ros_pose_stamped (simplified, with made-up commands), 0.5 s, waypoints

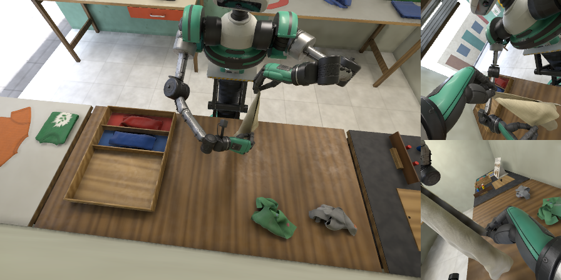R 449 105 233, -78 42 -47, 47 88 -1, 0, tips 14 46 123, 22 51 126, 2 47 125, -13 47 121, -28 49 110. L 391 96 462, 2 -37 -93, 59 76 -29, 0, tips 15 -47 123, 23 -54 127, 3 -50 127, -13 -47 121, -27 -49 110. Base. Camera 892 -28 962, -47 -5 -88, -12 99 1
right_pose: {position: {x: 0.4494, y: 0.1054, z: 0.2327}, orientation: {x: -0.209, y: -0.830, z: -0.123, w: 0.502}}
right_gripper: {position: 0.0000}
right_thumb: {thumb_x: 0.0136, thumb_y: 0.0464, thumb_z: 0.1233}
right_index: {index_x: 0.0220, index_y: 0.0510, index_z: 0.1259}
right_middle: {middle_x: 0.0024, middle_y: 0.0467, middle_z: 0.1247}
right_ring: {ring_x: -0.0130, ring_y: 0.0474, ring_z: 0.1212}
right_little: {little_x: -0.0280, little_y: 0.0494, little_z: 0.1096}
left_pose: {position: {x: 0.3909, y: 0.0958, z: 0.4617}, orientation: {x: 0.300, y: 0.935, z: -0.175, w: 0.066}}
left_gripper: {position: 0.0000}
left_thumb: {thumb_x: 0.0146, thumb_y: -0.0472, thumb_z: 0.1231}
left_index: {index_x: 0.0231, index_y: -0.0542, index_z: 0.1268}
left_middle: {middle_x: 0.0026, middle_y: -0.0498, middle_z: 0.1270}
left_ring: {ring_x: -0.0129, ring_y: -0.0466, ring_z: 0.1212}
left_little: {little_x: -0.0271, little_y: -0.0486, little_z: 0.1096}
base: {forward: 0.0000, left: 0.0000, turn_left: 0.000}

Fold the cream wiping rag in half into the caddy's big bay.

right_pose: {position: {x: 0.4494, y: 0.1054, z: 0.2326}, orientation: {x: -0.209, y: -0.830, z: -0.124, w: 0.502}}
right_thumb: {thumb_x: 0.0191, thumb_y: 0.0751, thumb_z: 0.1079}
right_index: {index_x: 0.0187, index_y: 0.0304, index_z: 0.1160}
right_middle: {middle_x: 0.0046, middle_y: 0.0386, middle_z: 0.1199}
right_ring: {ring_x: -0.0130, ring_y: 0.0472, ring_z: 0.1211}
right_little: {little_x: -0.0279, little_y: 0.0494, little_z: 0.1096}
left_pose: {position: {x: 0.3908, y: 0.0958, z: 0.4620}, orientation: {x: 0.301, y: 0.935, z: -0.175, w: 0.066}}
left_thumb: {thumb_x: 0.0194, thumb_y: -0.0760, thumb_z: 0.1067}
left_index: {index_x: 0.0189, index_y: -0.0327, index_z: 0.1169}
left_middle: {middle_x: 0.0048, middle_y: -0.0379, middle_z: 0.1205}
left_ring: {ring_x: -0.0129, ring_y: -0.0464, ring_z: 0.1211}
base: {forward: 0.0000, left: -0.0002, turn_left: 0.000}
